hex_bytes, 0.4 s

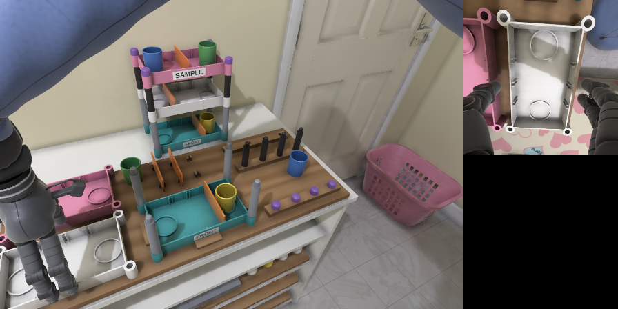R -298 501 277, 1 100 1, 43 0 -90, 138, tips 0 -81 176, 15 79 178, -15 80 179. Base. Camera 577, 4 66 75, 100 -6 0

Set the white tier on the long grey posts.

7F181290B80080080017D800800800800800800800800800800800800
